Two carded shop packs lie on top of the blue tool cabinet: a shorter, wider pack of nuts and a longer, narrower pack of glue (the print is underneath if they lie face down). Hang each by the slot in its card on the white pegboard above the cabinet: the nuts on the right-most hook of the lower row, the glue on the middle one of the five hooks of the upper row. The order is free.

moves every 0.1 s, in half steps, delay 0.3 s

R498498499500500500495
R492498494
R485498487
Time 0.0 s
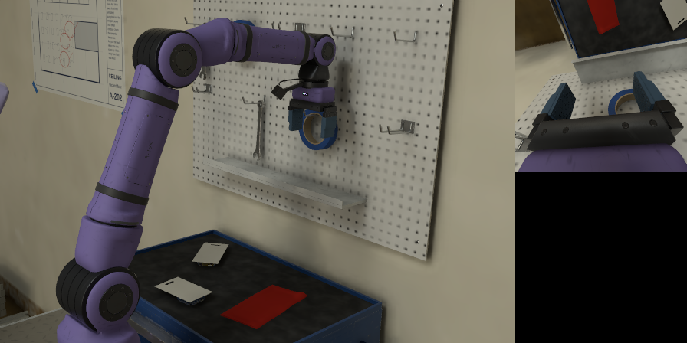C515 R536577634500600501433500574094e457527566

R470496474
R455498459
R441504456501498498500
R432514462503496500500
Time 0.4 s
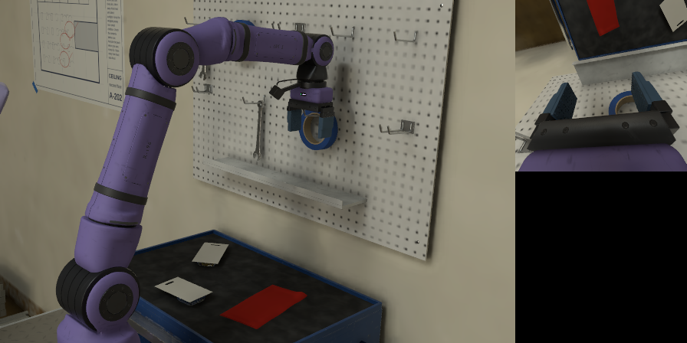C515 R533577631500600500433500574089e454526563

R431534491504492501500
R441556529506488499500
R448570554506486499500
R450572560507484497500
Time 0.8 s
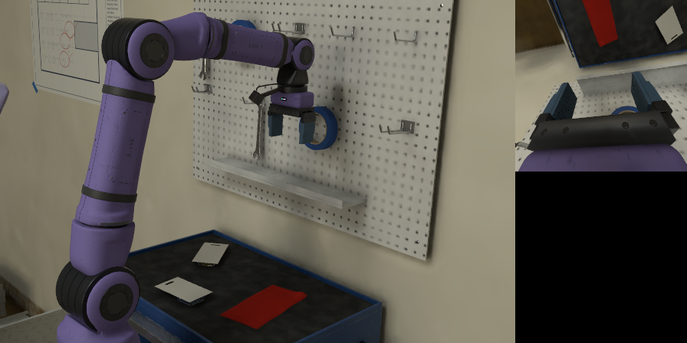C515 R519581625501600503430498572089e443522553

R450572560508484499500
R448572564508484499500
R451572563510484497500
R451574563510484497500
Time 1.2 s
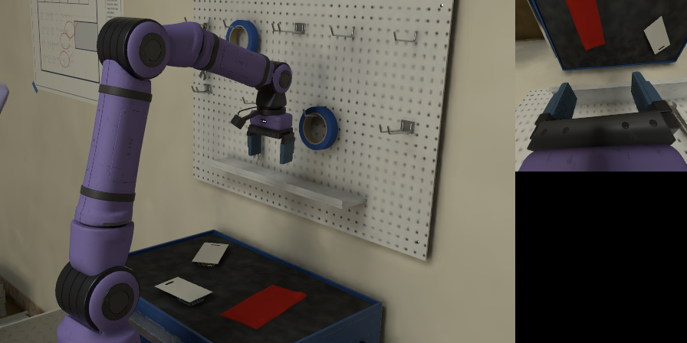C515 R507600640501600508422496562089e443523557

R450572560510484497500
R449572562508484496500
R452572562508486496500
R451572563508486496500
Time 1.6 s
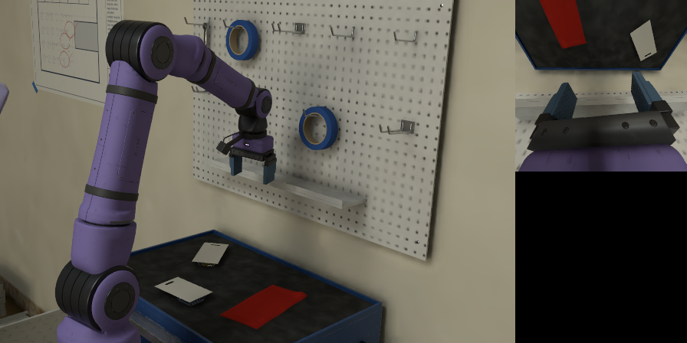C515 R498614652502599514415494553089e446524564

R452572562508484496500
R452572562508484496500
R452572562510484497500
R452572562509484494500
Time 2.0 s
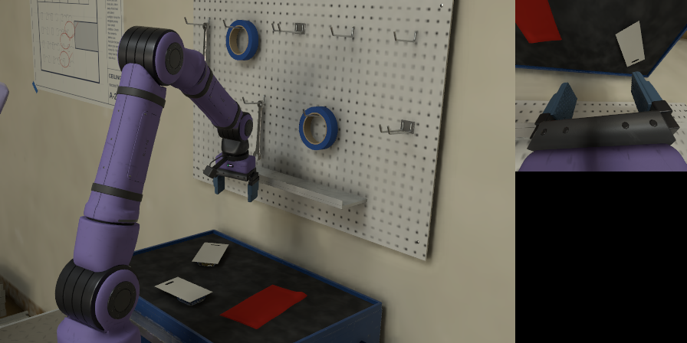C515 R487632668504598520409495541089e449528575

R452572562509484494500
R452572562509486494500
R455570561509486494500
R452570562508486496500
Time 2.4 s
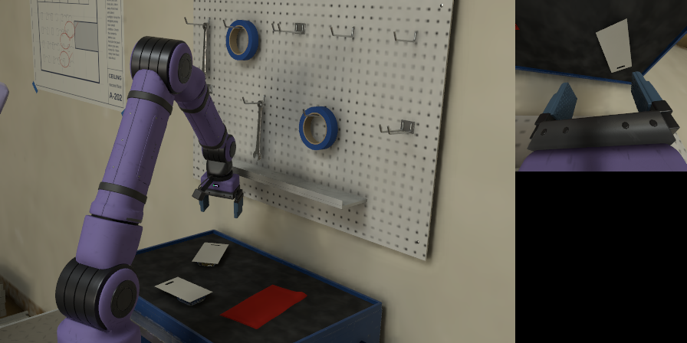C515 R478647680504597525405496531089e452535588

R457566558506486495500
R464556548506488495500
R474538533505492496500
R483524520504494498500
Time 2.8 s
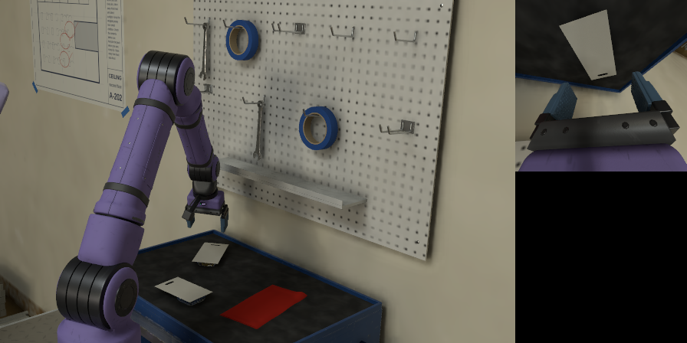C515 R468663694505595531402498521089e451544604

R490510510
hold
R498498499
hold
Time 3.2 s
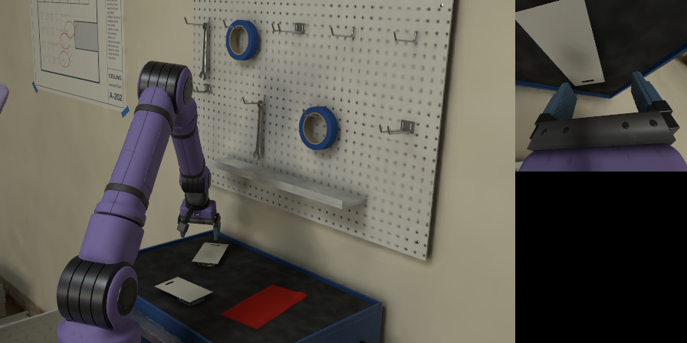C515 R464669699505594533401500516089e450548610

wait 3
R500496497
hold
R498496496
hold
hold
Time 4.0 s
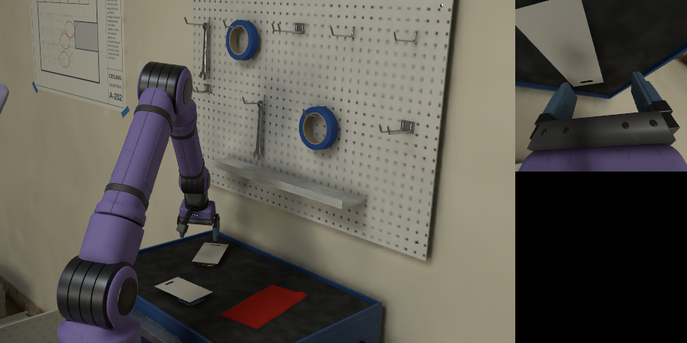C515 R464669699505594534401500516089e450548610

R501500498
R510506500
R523516499501500498500
R537530499501502498500
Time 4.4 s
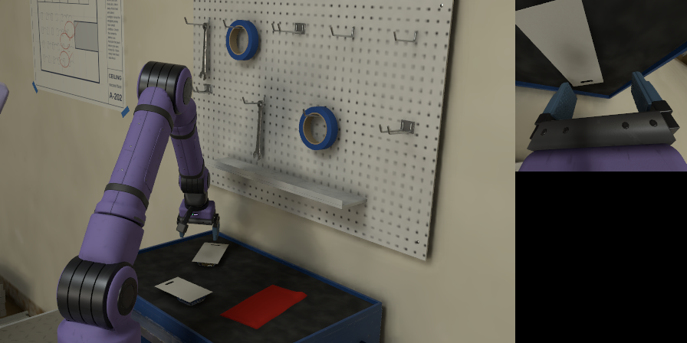C515 R464669699505594534401500516089e450548610

R546540500
R537540506
R515534513
R504524512
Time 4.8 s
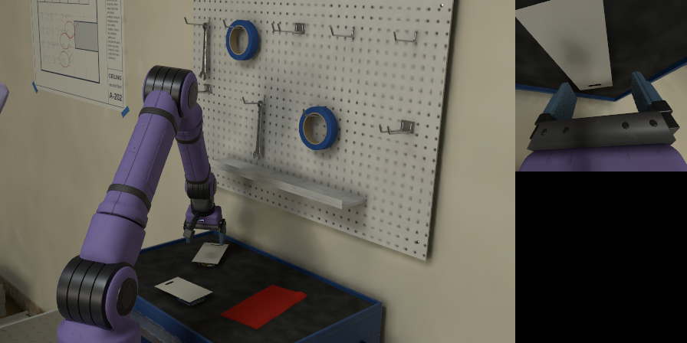C515 R473676699506594534401500517089e455552613

R500514507
hold
hold
R501498498
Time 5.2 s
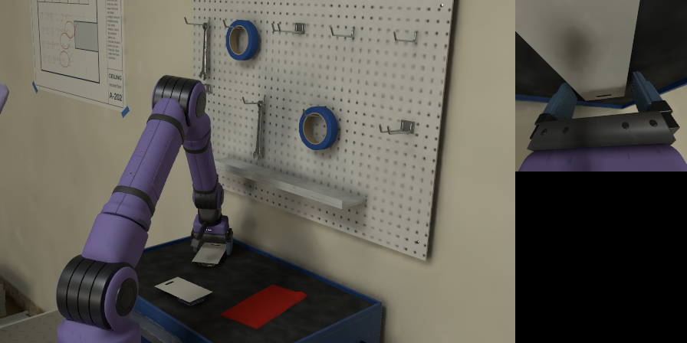C515 R474681702506594534401500517089e457557617

hold
R498498499
hold
hold
R497498498
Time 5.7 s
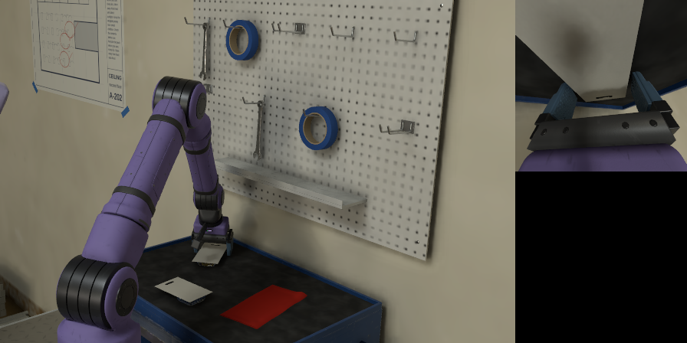C515 R474682702506594534401500517089e457557617

hold
hold
hold
R498496499500500500494
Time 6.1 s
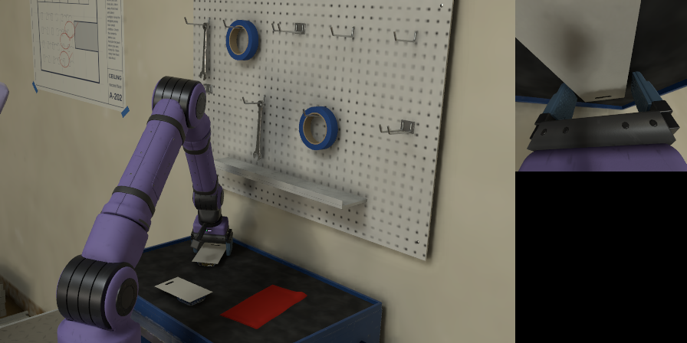C515 R474682702506594534401500517089e457557617

hold
R498498499500500500494
R500498500500500500494
R500498500500500500494
R500498497500500500494
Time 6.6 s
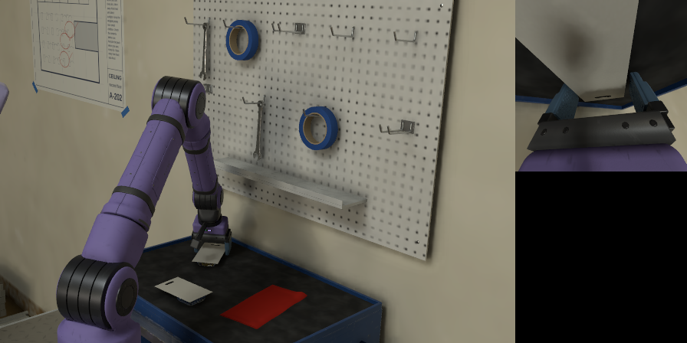C515 R474681702506594534401500517079e457557617

R500498497500500500494
hold
R498498499500500500494
hold
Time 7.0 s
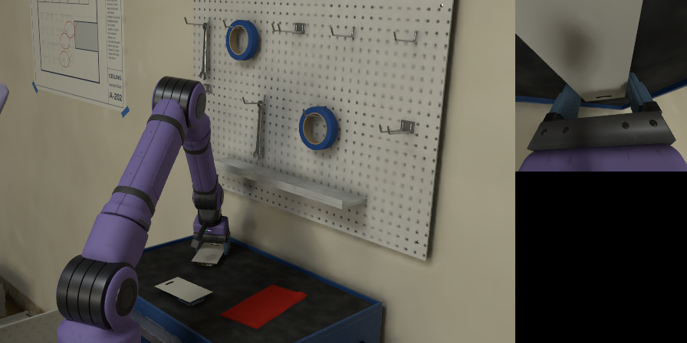C515 R474681702506594534401500517073e457557617

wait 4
R500498497
hold
hold
hold
R495490494
R489478488
R481460479
R473444472501502498500
